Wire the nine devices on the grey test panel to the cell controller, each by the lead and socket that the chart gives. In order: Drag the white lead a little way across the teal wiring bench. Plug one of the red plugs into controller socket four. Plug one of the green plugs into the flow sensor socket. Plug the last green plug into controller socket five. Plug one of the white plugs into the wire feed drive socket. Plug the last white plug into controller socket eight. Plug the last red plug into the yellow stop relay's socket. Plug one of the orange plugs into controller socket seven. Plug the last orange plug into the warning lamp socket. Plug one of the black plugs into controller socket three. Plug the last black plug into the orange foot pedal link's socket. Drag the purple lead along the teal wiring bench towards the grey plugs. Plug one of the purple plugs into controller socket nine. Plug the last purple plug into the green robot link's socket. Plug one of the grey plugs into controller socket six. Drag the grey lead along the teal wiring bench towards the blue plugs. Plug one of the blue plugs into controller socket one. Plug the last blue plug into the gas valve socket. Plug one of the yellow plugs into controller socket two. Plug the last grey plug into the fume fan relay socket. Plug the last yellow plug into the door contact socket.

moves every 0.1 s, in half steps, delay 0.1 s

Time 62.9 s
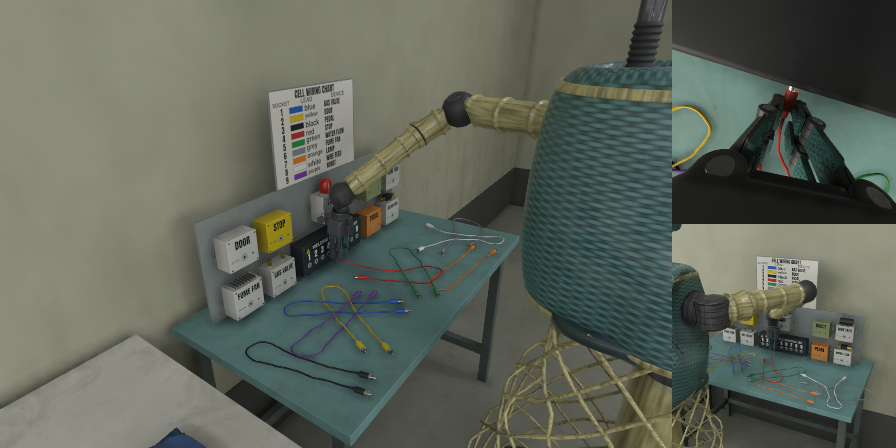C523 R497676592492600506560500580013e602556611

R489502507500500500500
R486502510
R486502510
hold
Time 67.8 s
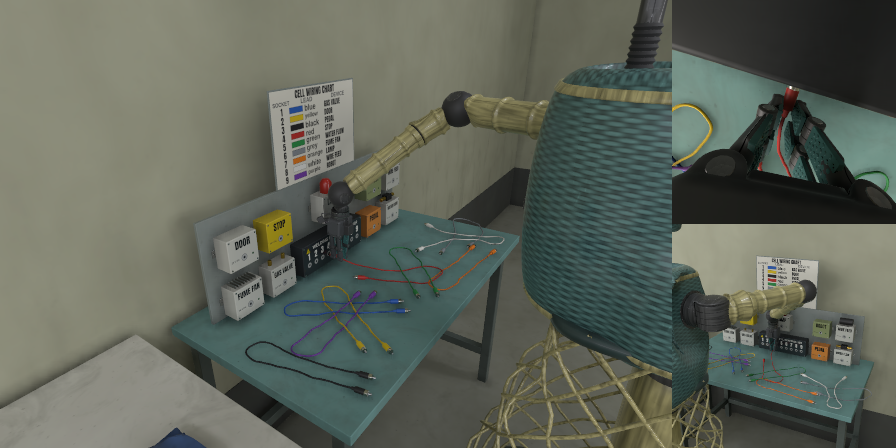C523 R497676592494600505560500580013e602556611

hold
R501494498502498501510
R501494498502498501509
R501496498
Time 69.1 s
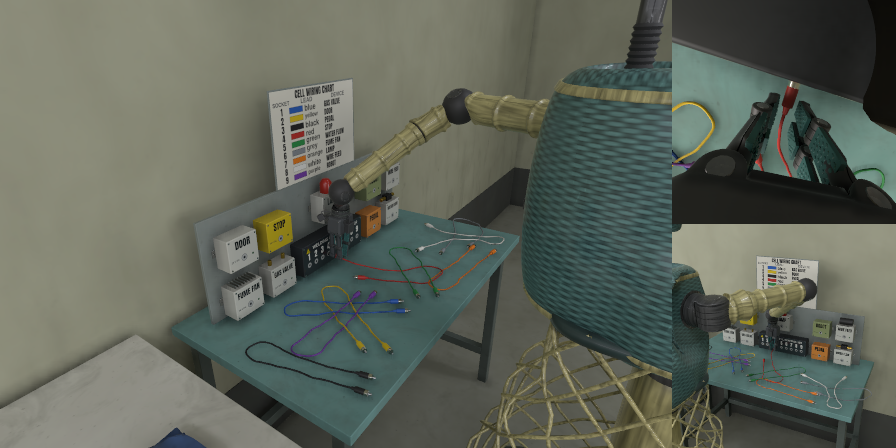C523 R497673592493600506560500580023e602553611

R560456459e542454518
R586470438498496499509e552458522
R596476433498480499500e557464524
R593482436498460499500e557478524
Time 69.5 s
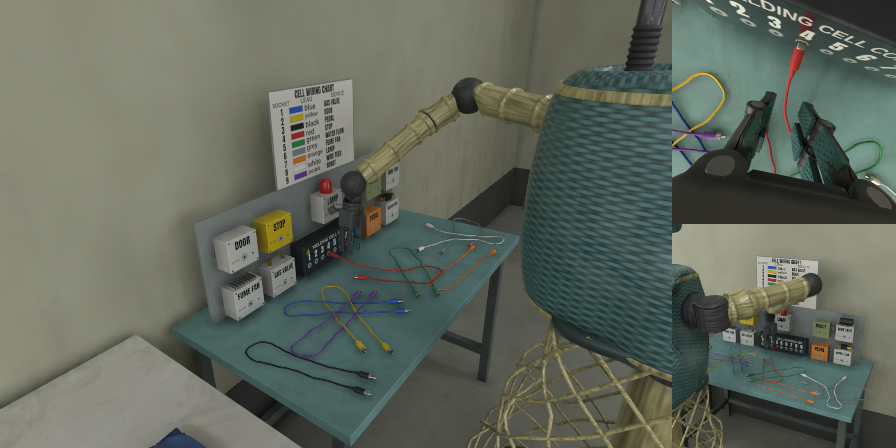C523 R510664583492600506559500581032e611545616

R571492452498444499500e545486517
R547498467498434499500e530492510
R537500472499430497500e523496508
R534498474501430498500e519496506
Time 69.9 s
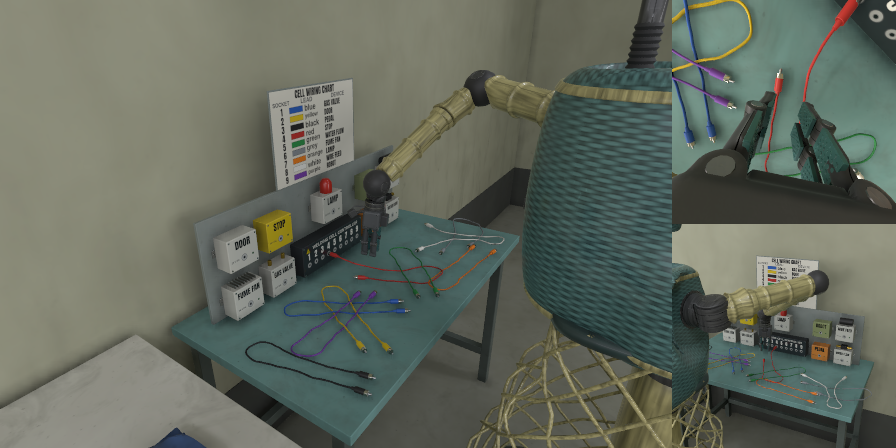C523 R526662572491600502518500598032e622541620

R536500474500432500500e521496507
R536502474498432499500e521498507
R535500476498432499500e521496507
R534498475500432500500e519494506
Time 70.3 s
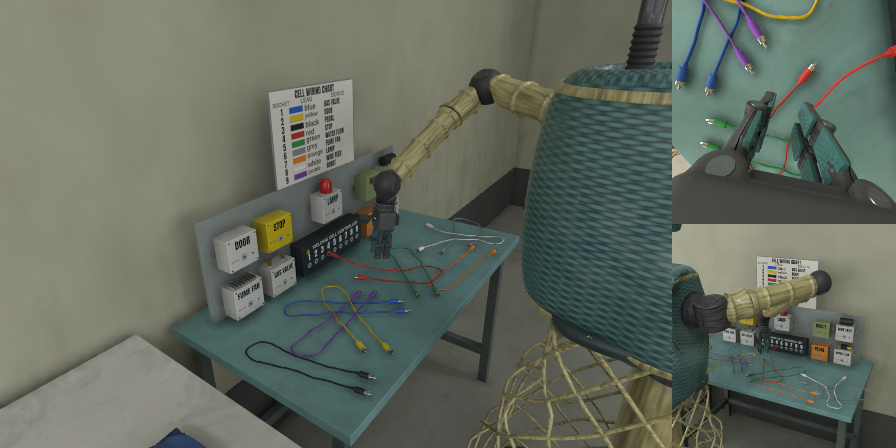C523 R533662568491600498473500596032e626540621

R534498474500432500500e515494505
R536500474500432500500e510494501
R536506474498432499500e511496504
R538512475498432499500e506502502
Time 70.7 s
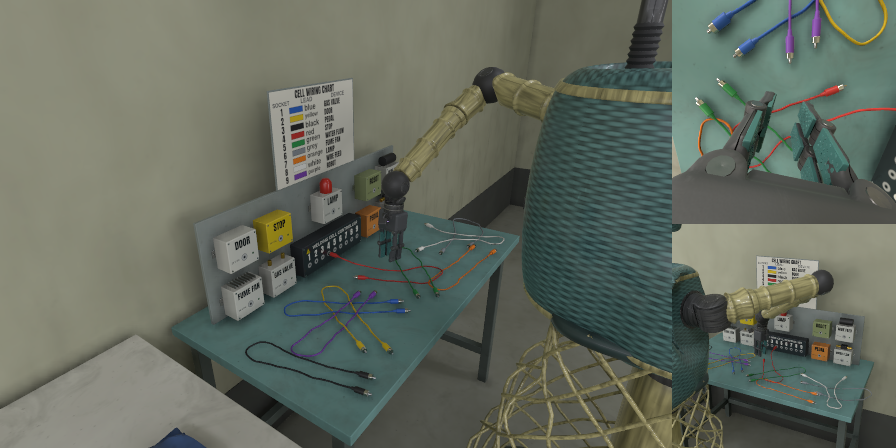C523 R541662562493600494429499571032e629539622

R539518473500430500500e503504503
R541528472500432500500e497510501
R541534472498434499500e494514500
R541538472498436499500e488514498
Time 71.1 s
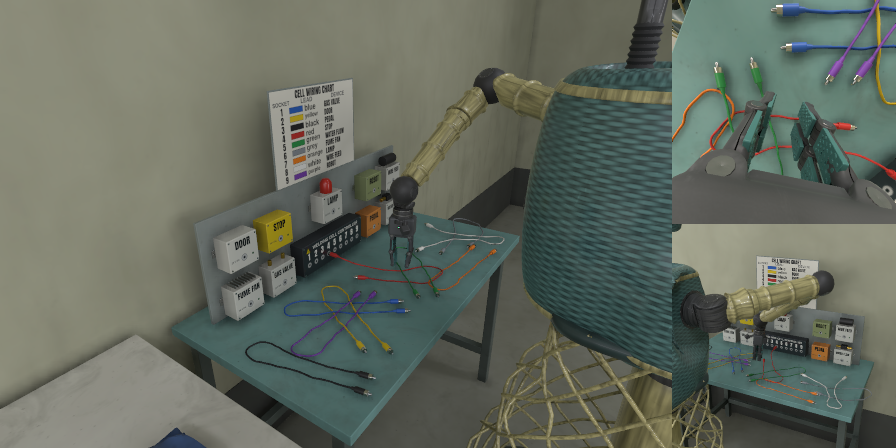C523 R549666557497600491404500526032e629540622

R534534475500446500500e484510497
R528528480500458500500e488510498
R520520486500472500500
R511512493500482500500
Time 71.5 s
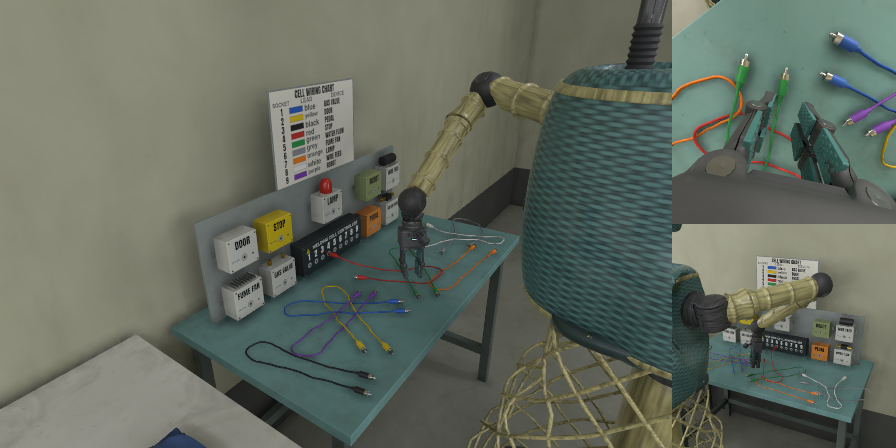C523 R557674551502600491401500483032e626543621

R505504497
hold
hold
hold
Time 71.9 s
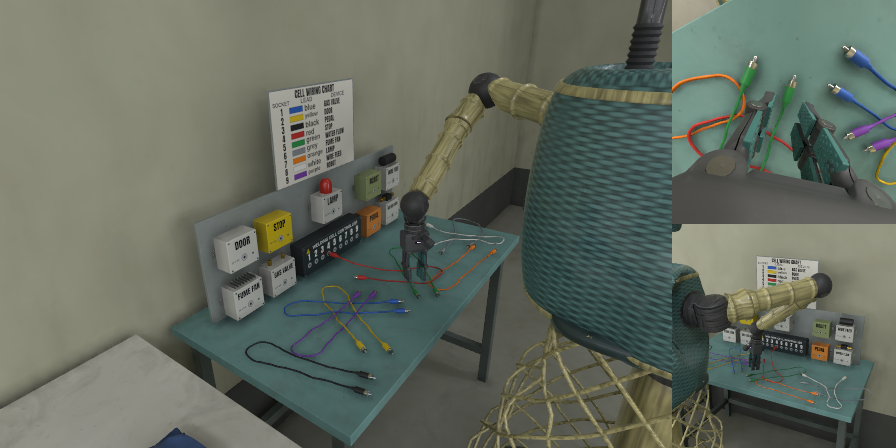C523 R558675551502600491402500478032e626543621

R497512501
R497524501500502500500
R497540501500504500500e490532499
R497548503500504500500
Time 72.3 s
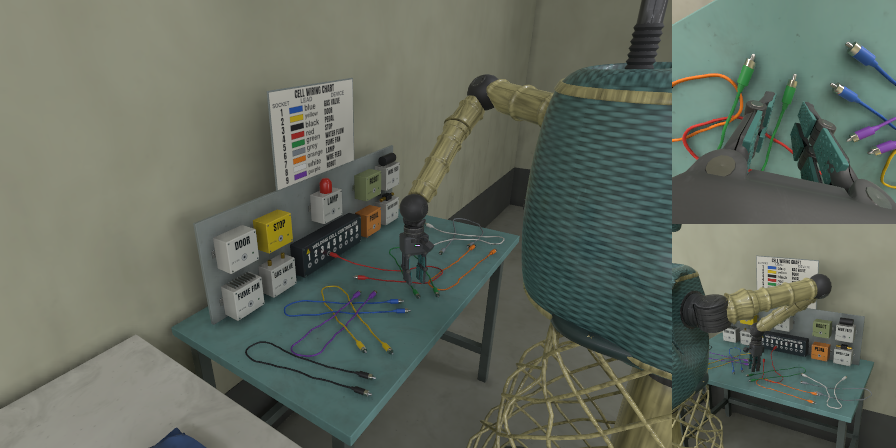C523 R558680551502600491402500479032e624547621

R497544501
R497528501
R501514498
hold
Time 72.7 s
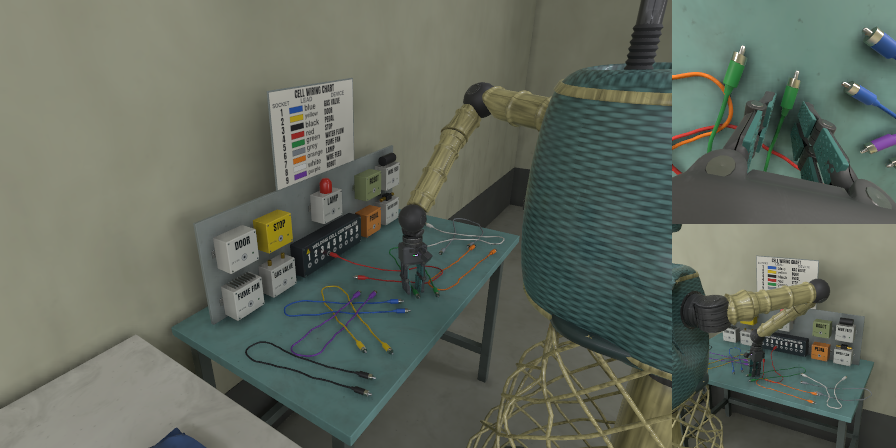C523 R557687551502600491402500480032e622551621

R501502498500500500468
hold
hold
hold
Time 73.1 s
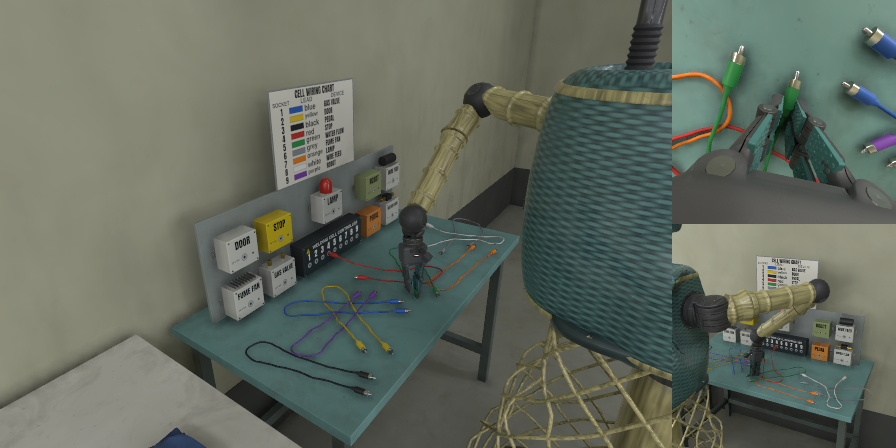C523 R557687551502600491402500480014e622551620

hold
hold
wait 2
R500492500
R501478503e515492505
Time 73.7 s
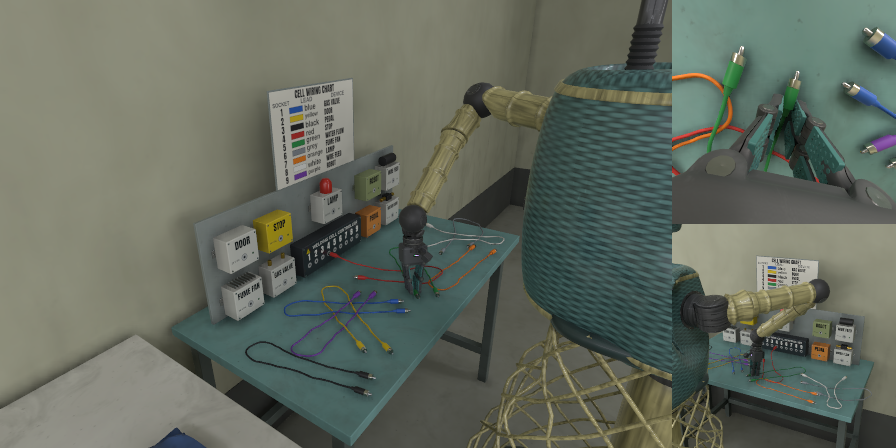C523 R558686551502600491402500480014e622551620

R500456506500504500500e527474509
R504440514500512500500e537460510
R509430537500528500500e561458514
R514428564500546500500e590458520
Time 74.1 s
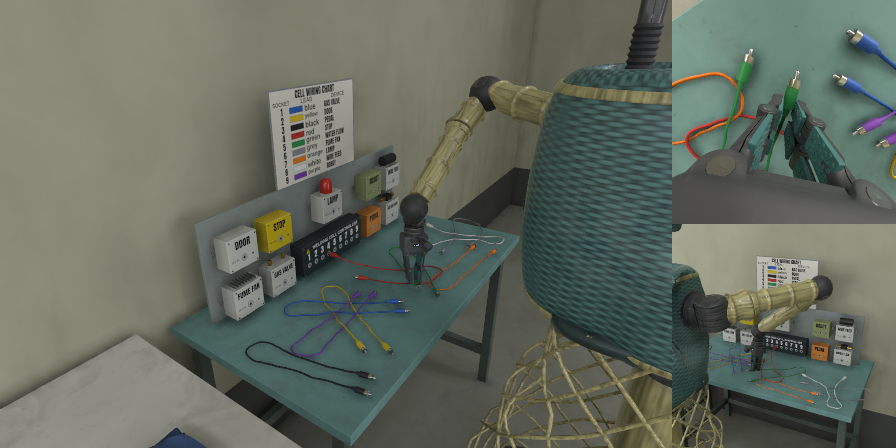C523 R558675555500600491400500491014e631544623

R519432582498558499500e607460521
R522438592499562497500e605472514
R521446596501564498500e604478512
R521456596501566498500e599486508
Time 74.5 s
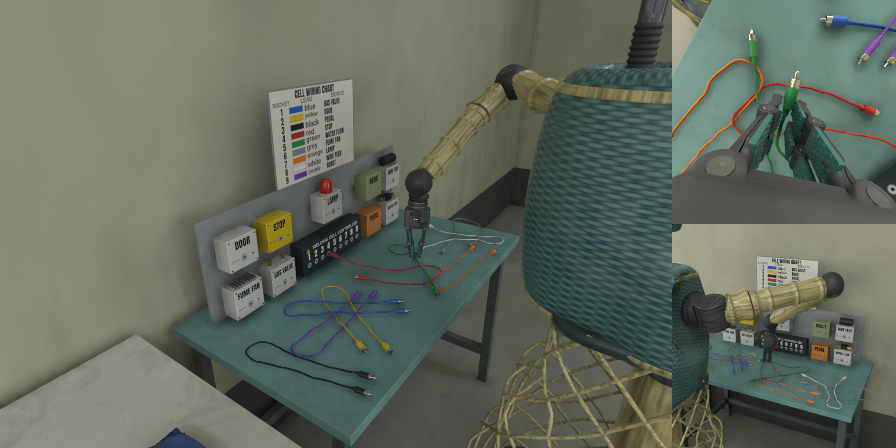C523 R563661575496599490407500536014e654537627

R522466598501566498500e590492503
R523480601501564498500e582500500
R524490605503564499500e574506500
R523498607503566499500e559508499
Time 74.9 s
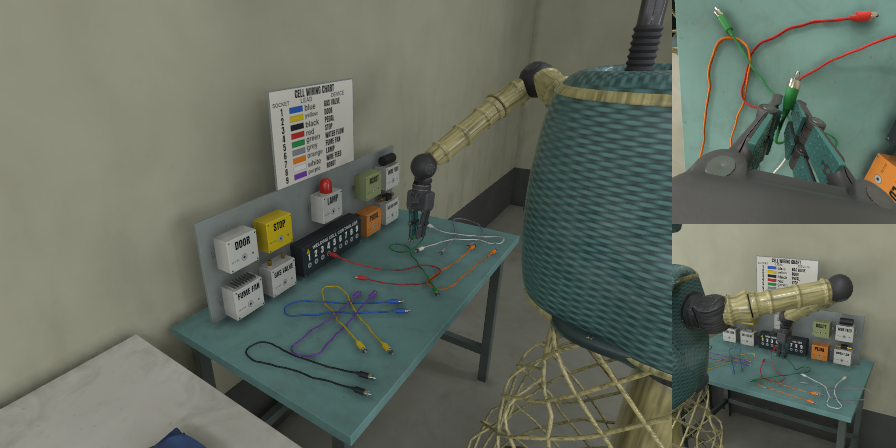C523 R568656597493599493434500576014e673537627

R523508607503566499500e553510499
R524514609502564501500e543516498
R526516610500564500500e537516498
R526516610501566498500e532514498
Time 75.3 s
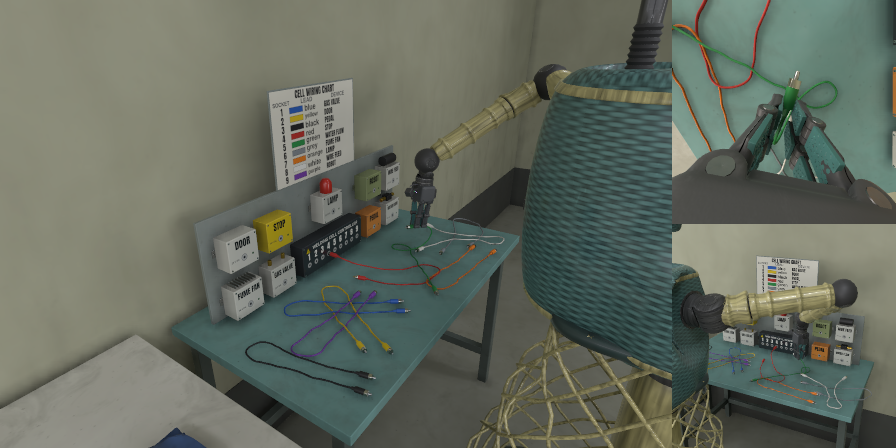C523 R573658618490599497472501596014e681539627

R524514609503566499500
R524516609503566499500
R524514609503564499500
R522516611503562499500e499514502
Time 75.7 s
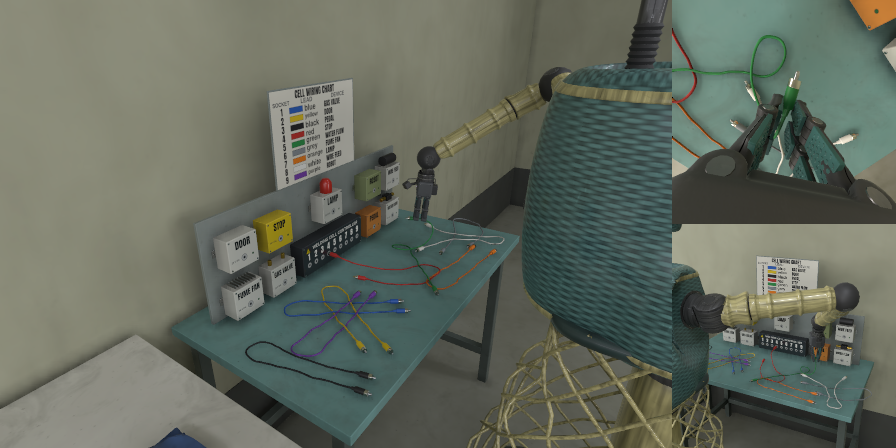C523 R578661642490600501521501598014e686542626

R512524609503556499500
R499534603502546501500
R482540591502530501500
R472544577503516499500
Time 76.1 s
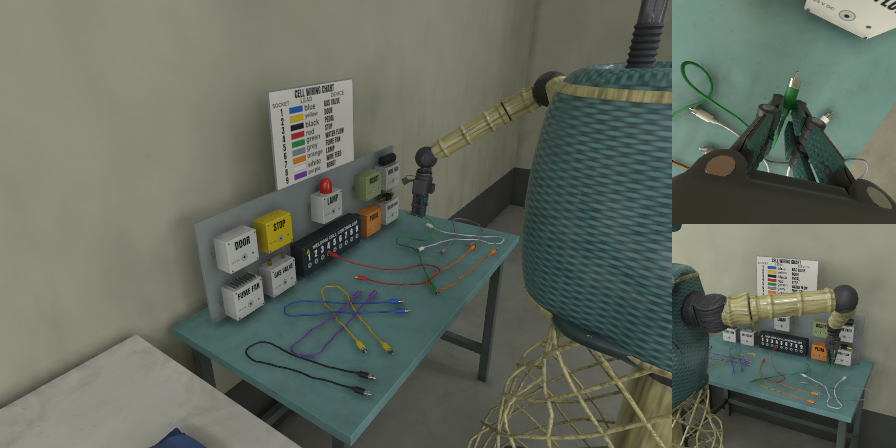C523 R580667665492600504557501582014e682545627

R466544563504508499500e435530506
R467540548e444534504
R475528532e461526502
R484516518
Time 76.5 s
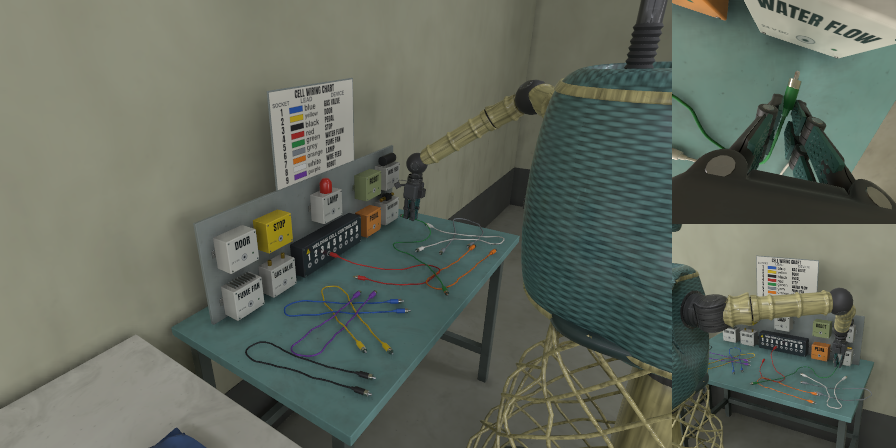C523 R574676678493600506562500579014e669551629

R488506504
hold
hold
R501498498
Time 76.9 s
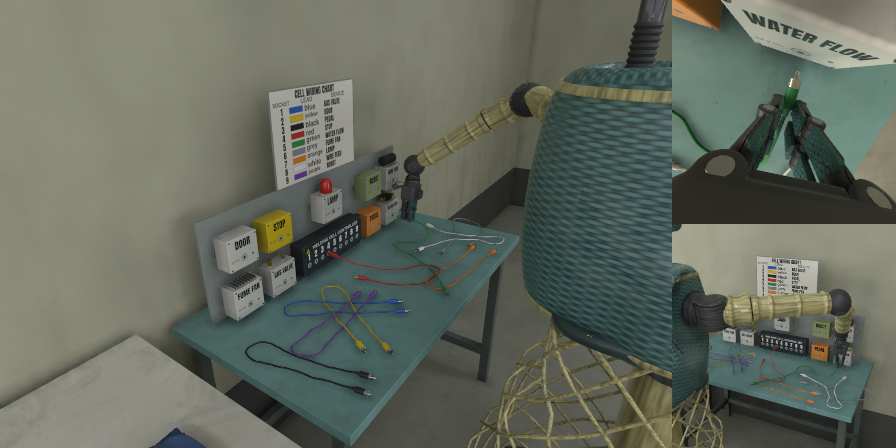C523 R572678680492599506561500579014e665553629

hold
hold
hold
R491496501
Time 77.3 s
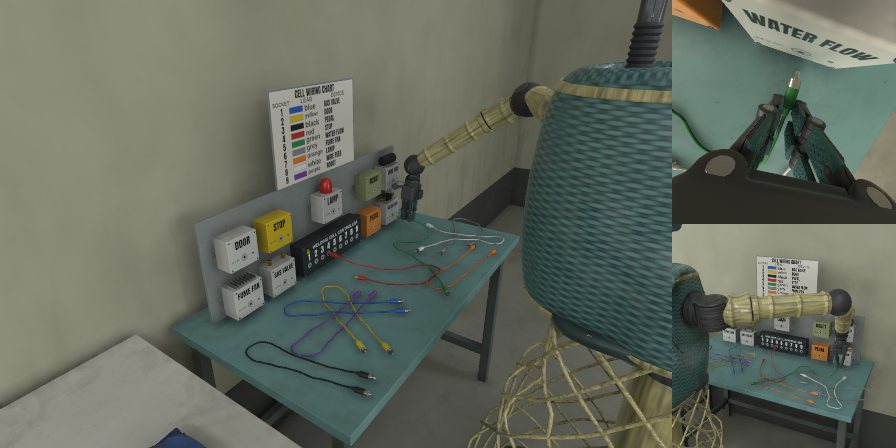C523 R572678680492599506561500579014e665553629

R483496507501500503500
R480496508
R482496509501502503500
R482496509
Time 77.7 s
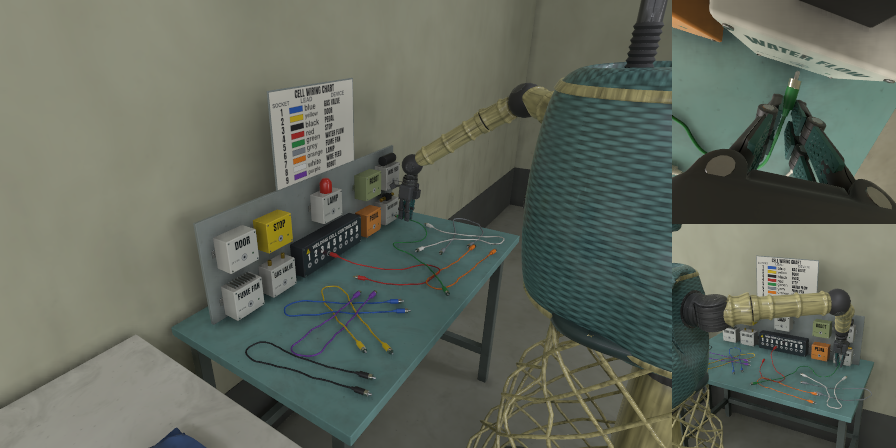C523 R569677681491599507561500579014e663553629

R486498510502500501500
R486498510
R486498510
hold
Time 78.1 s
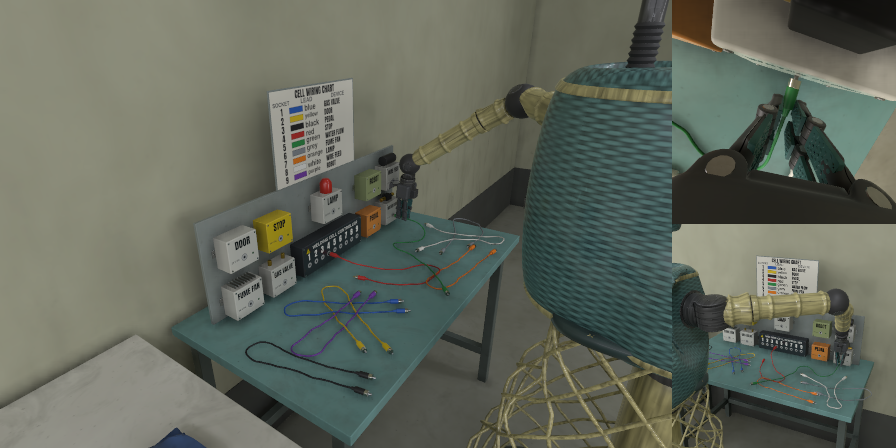C523 R567677682491599506561500579014e660554629

R489500507
R497498501
R501498498
R505498497
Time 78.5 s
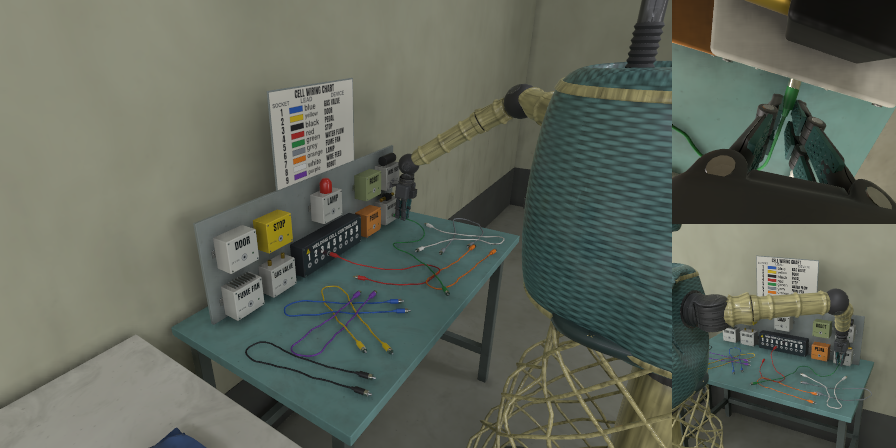C523 R566677683491599507561500579014e659554629

hold
hold
R501498496500500500510
R501498496500500500509
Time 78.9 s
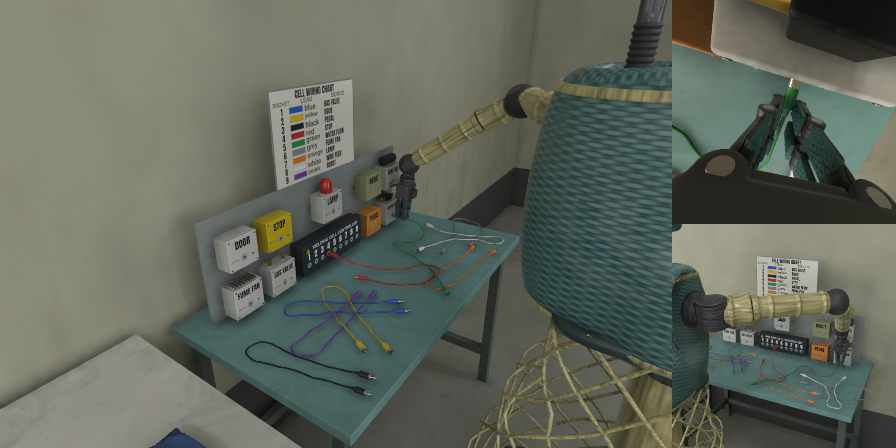C523 R566677683490599507561500579014e659554629

hold
R501498498
hold
hold
R501488498
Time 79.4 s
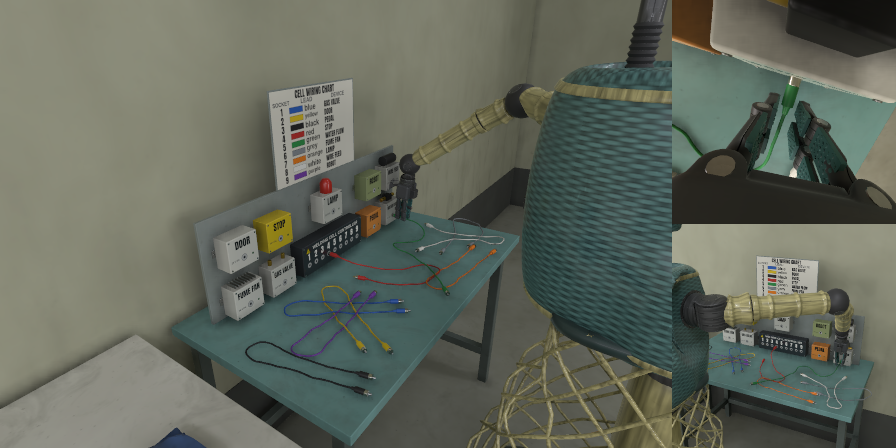C523 R567677683490599507561500579023e660554629

R501476496
R506460489e525482500
R511448474500500500504e538474500
R522454440e553466499
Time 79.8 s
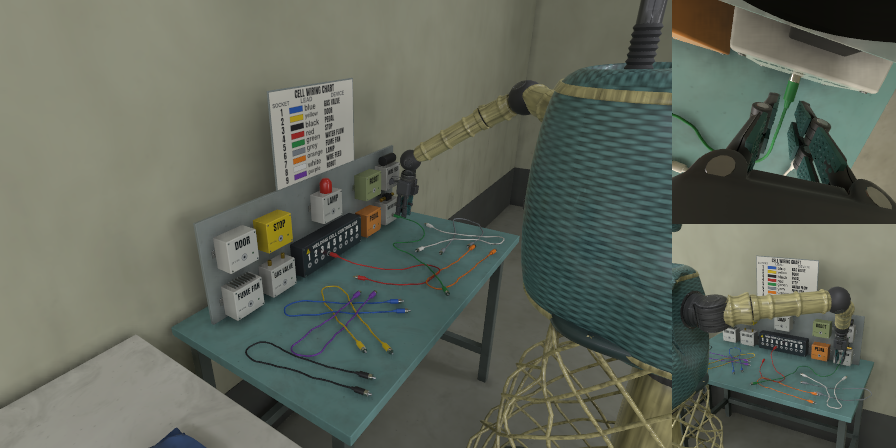C523 R568671681490599507561500579023e663551629

R529464408500500500504e563460496
R532476386498494499500e565470494
R530478379498486499500e561476493
R526482378499470497500e553482493
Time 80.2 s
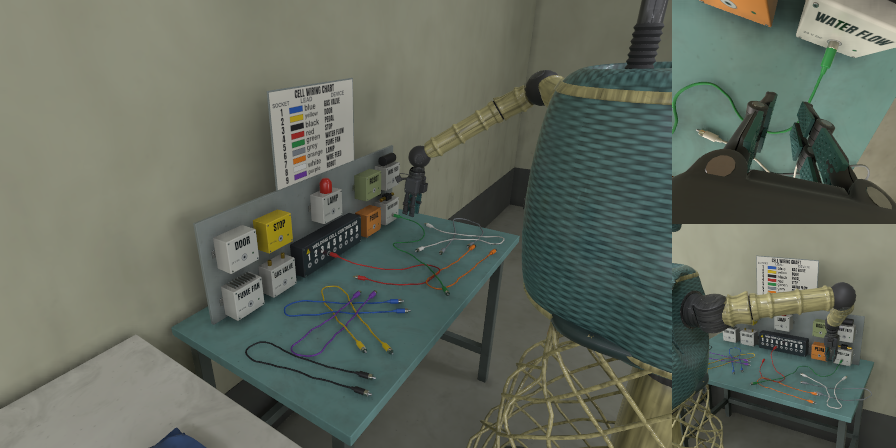C523 R574664661490599507559500581030e676544628

R519486380499454497500e544492494
R512494388498442499500
R507498397498436499503
R505502403496434499500
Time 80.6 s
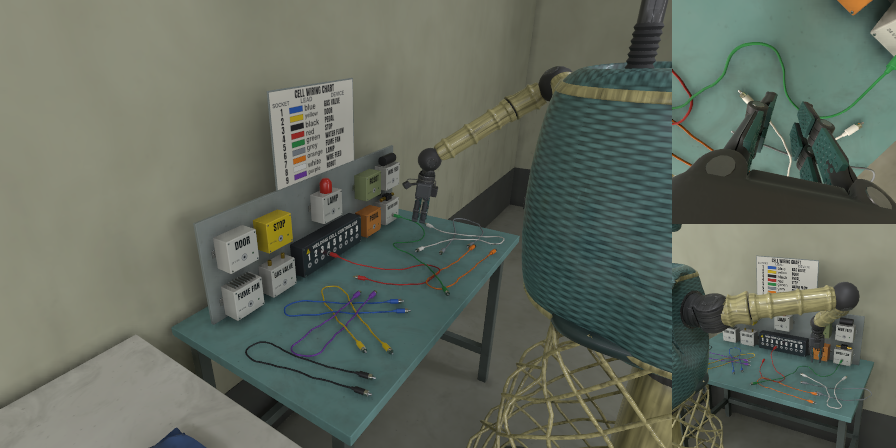C523 R578662635488599504521499598032e686541626

R505500405496434499500e504500499
R505498405498434499500e498502499
R505498405500434500500e494500500
R504498406500434500500e485496501
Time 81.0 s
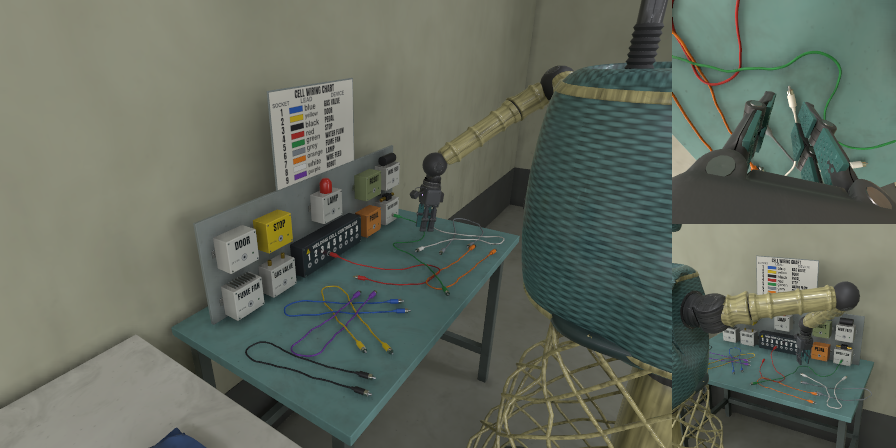C523 R579662617489599498479500598033e687540626

R504500406498434499500e482494502
R504500406498434499500e476496502
R507500405498436499500e470494502
R506498407500436500500e463492502
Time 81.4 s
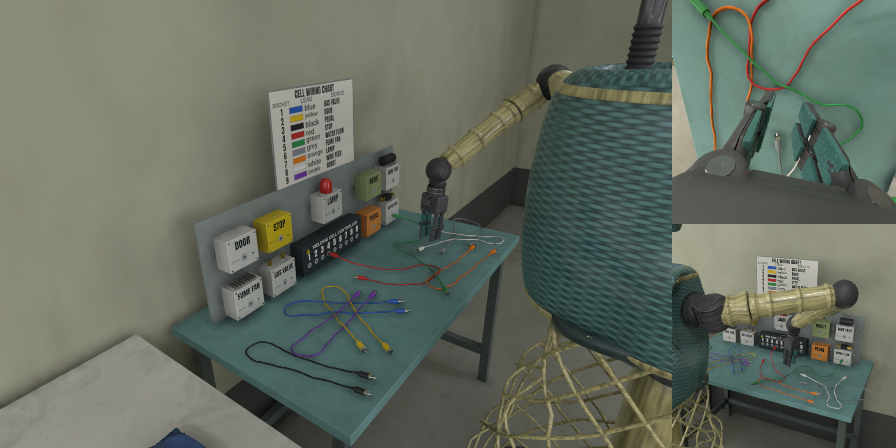C523 R580662597492599493435500576033e683539627

R504500406500434500500e451488502
R505506405500434500500e444494502
R505514405500436500500e434494503
R507528405500438500500e420508500
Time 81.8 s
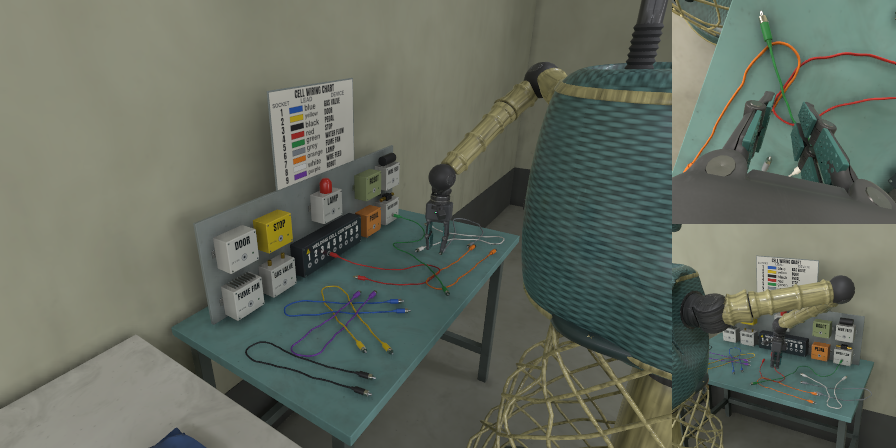C523 R581663576496600491407499536033e673537627

R505540409498444499500e411514500
R505546423498454499500e417522497
R503540440500466500500e431520498
R503530459500478500500e452516499
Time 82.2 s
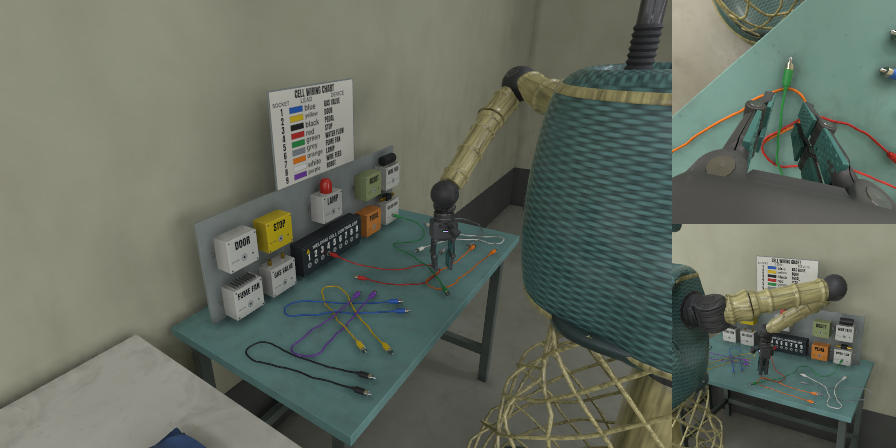C523 R582673557501600491400500495033e652541627

R502518475500486500500e473512499
Re490508499
R499502497
hold
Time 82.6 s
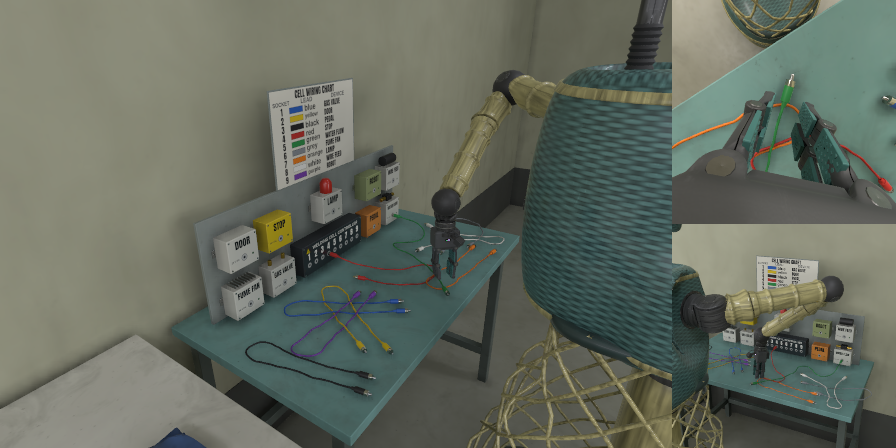C523 R583675554501600491401500489033e647543626

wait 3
R500500500
hold
R500500500
hold
hold
R501510503502500501497
R501520503506500502500
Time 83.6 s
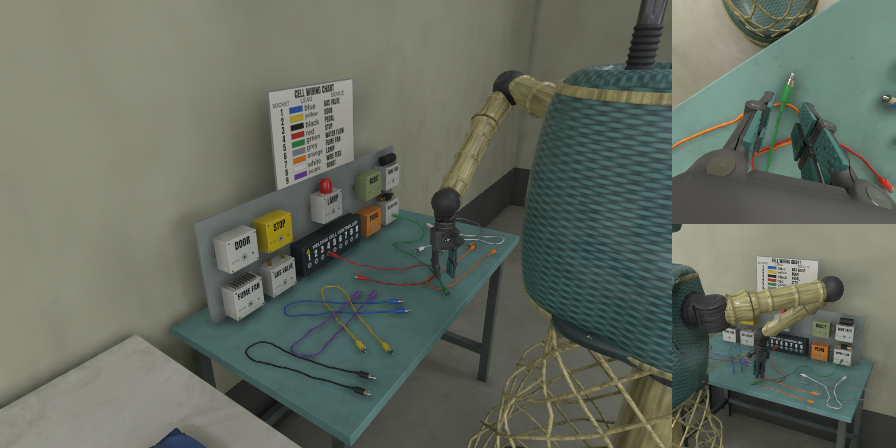C523 R583675554501600491401500489033e648543626

R501536503508500501493
R501544503508500501500
R500540500506500500500
R501526498
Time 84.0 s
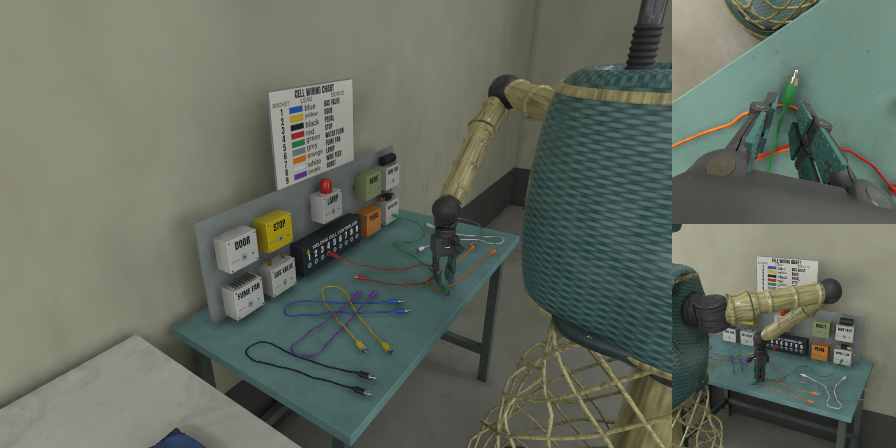C523 R583682555501600496401500489026e643547626

R500512500
hold
hold
R501500498500500500474
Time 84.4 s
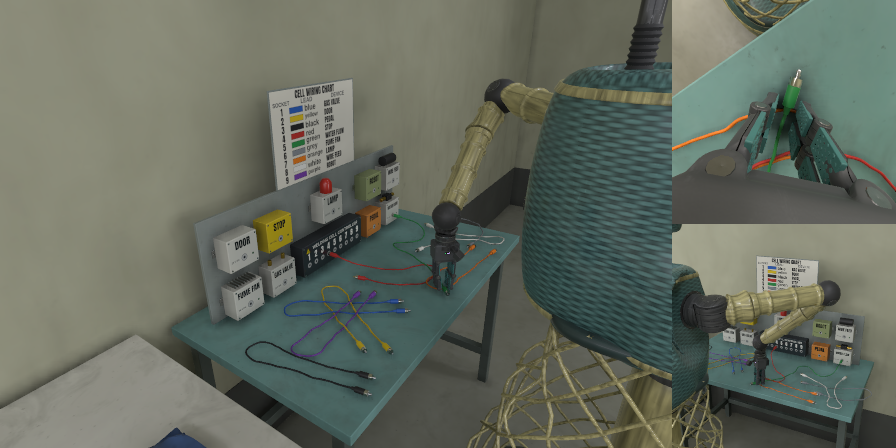C523 R583686555501600497401500489026e641549626

hold
hold
R498498499
Re506504502
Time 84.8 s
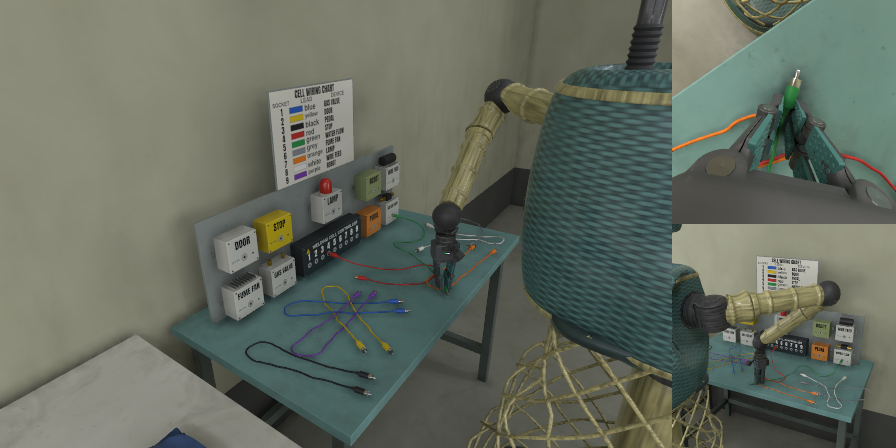C523 R583686555501600497401500489014e641549626

hold
hold
hold
R500490500
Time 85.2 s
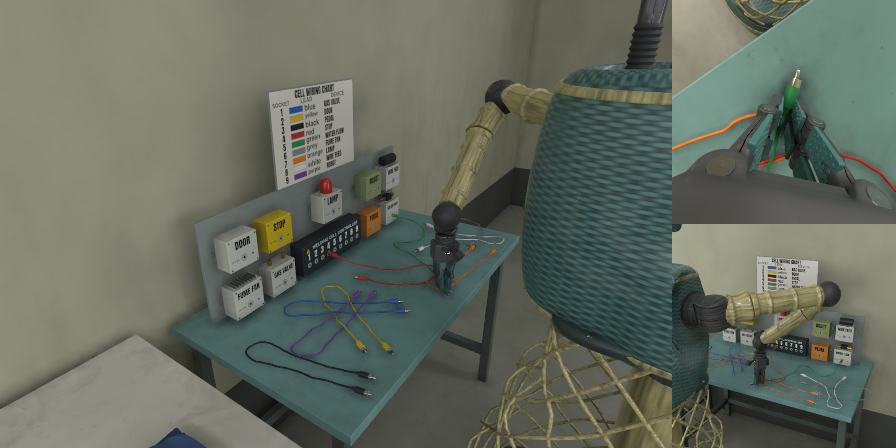C523 R583686555501600497401500489013e641550626

R500476500500502500500
R497454501500506500500
R492438504500512500500e525464500
R477430511500532500500e533464503
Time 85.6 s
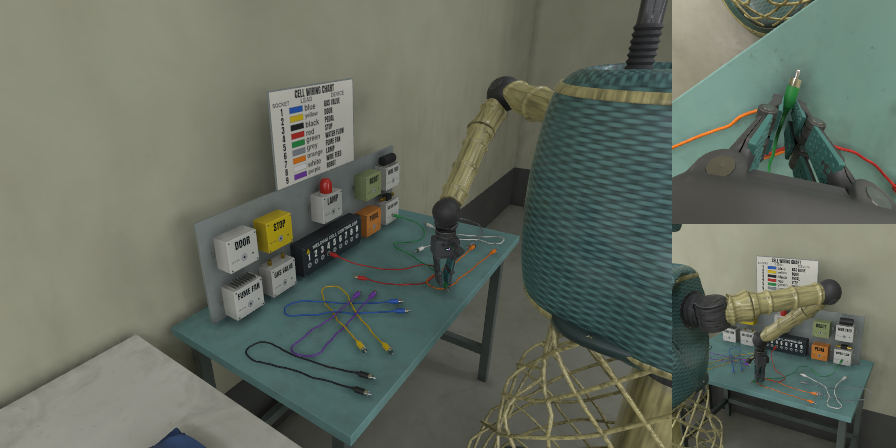C523 R582679555500600497400500492013e645544626

R463432517500552500500e527470501
R457438521501562498500e519476500
R452444524501566498500e516482501
R449452525500566500500
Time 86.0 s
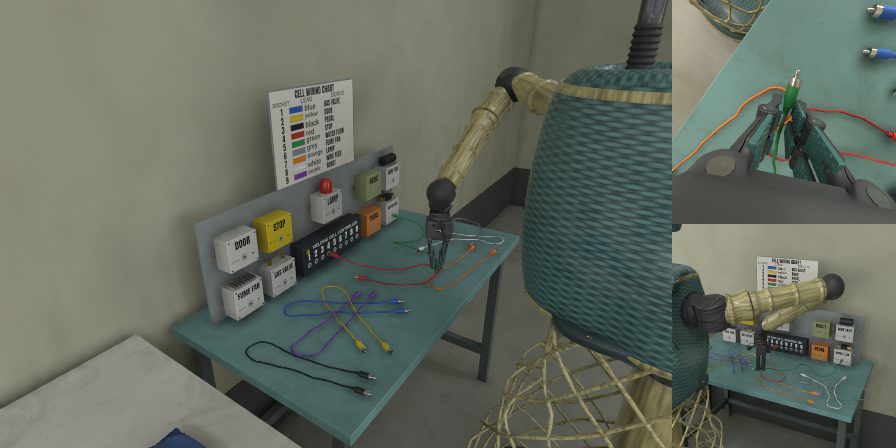C523 R575665559499600497405500530013e650538626

R449460527500566500500
R446468528500566500500e492494497
R444476530500568500500e488500498
R441488531500568500500e478504497
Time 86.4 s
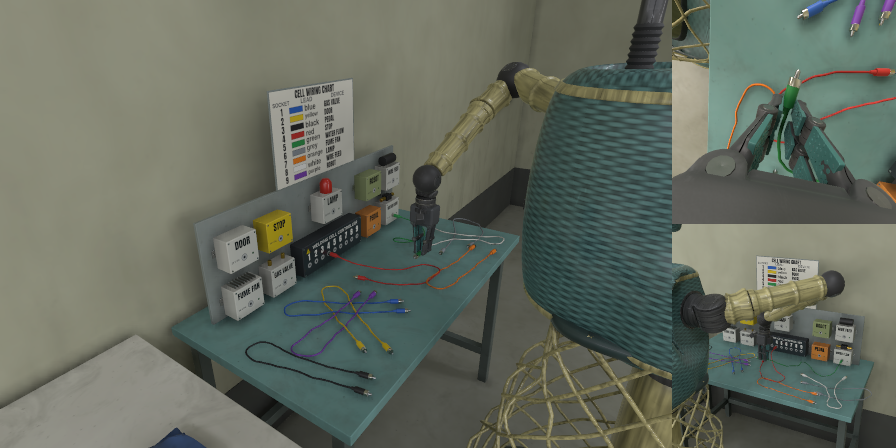C523 R563656565498600497431500573013e649537626

R439496532500566500500e472506497
R437506531500566500500e467510497
R434510535501566503500e461510495
R434514535501566503500e456512492
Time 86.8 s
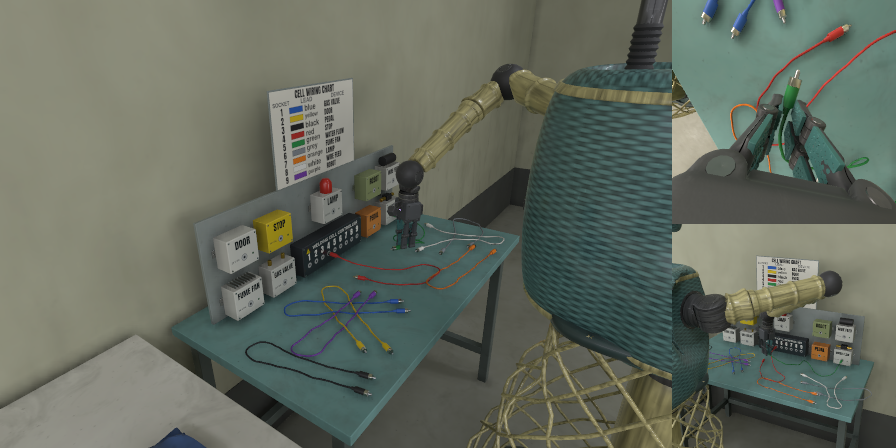C523 R550656572497600498475501597013e641538625

R434514535502566501500e454514491
R434514535502568501500e454516491
R431512536502566501500e456516492
R428520539501562503500e448518487
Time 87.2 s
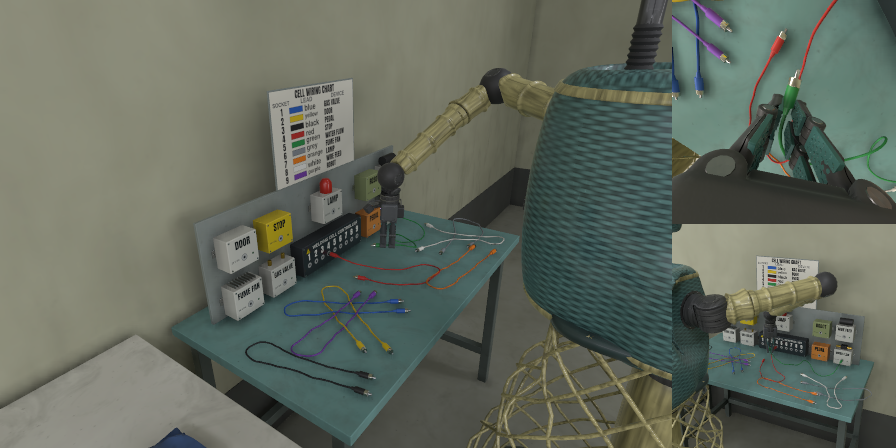C523 R537659579496600500519500598013e634541623

R422530543501558503500e444526485
R421542545502542501500e439534482
R426548545502524501500e441540482
R438548540e453542484
